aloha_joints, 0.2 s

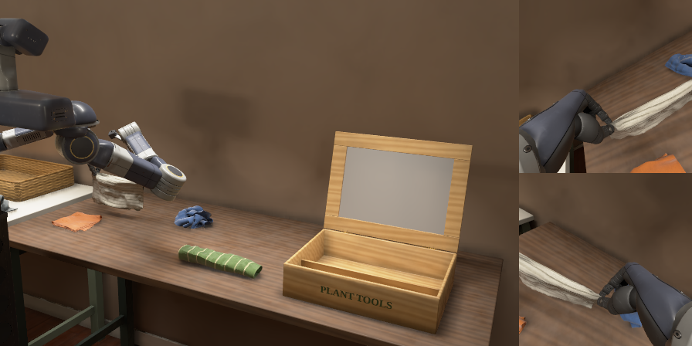R joints 29 63 -72 98 38 -81 61, 541 -47 989, 0 20 -98, 100 1 0, 0, tips 15 37 125, 17 52 126, 6 45 63, -10 43 57, -22 42 52. L joints 53 67 -78 103 50 -72 49, 539 176 989, 0 -20 -98, -100 -1 0, 0, tips 16 -36 125, 17 -51 125, 7 -45 63, -10 -43 56, -22 -41 51. Torso joints 604. Base. Camera -999 -1355 1538, 86 45 -25, 47 -88 2
[0.930, 1.166, -1.360, 1.792, 0.873, -1.263, 0.849, 0.00, 0.016, -0.036, 0.125, 0.017, -0.051, 0.125, 0.007, -0.045, 0.063, -0.010, -0.043, 0.056, -0.022, -0.041, 0.051, 0.512, 1.095, -1.260, 1.715, 0.656, -1.414, 1.062, 0.00, 0.015, 0.037, 0.125, 0.017, 0.052, 0.126, 0.006, 0.045, 0.063, -0.010, 0.043, 0.057, -0.022, 0.042, 0.052, 0.604, 0.000, 0.000, 0.000]

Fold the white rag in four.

[0.970, 1.149, -1.387, 1.852, 0.856, -1.271, 0.866, 0.00, 0.017, -0.056, 0.118, 0.020, -0.035, 0.118, 0.007, -0.045, 0.063, -0.010, -0.043, 0.056, -0.021, -0.041, 0.051, 0.529, 1.074, -1.282, 1.773, 0.633, -1.446, 1.090, 0.00, 0.016, 0.050, 0.122, 0.019, 0.040, 0.122, 0.006, 0.045, 0.063, -0.010, 0.043, 0.057, -0.021, 0.041, 0.051, 0.604, 0.000, 0.000, 0.000]
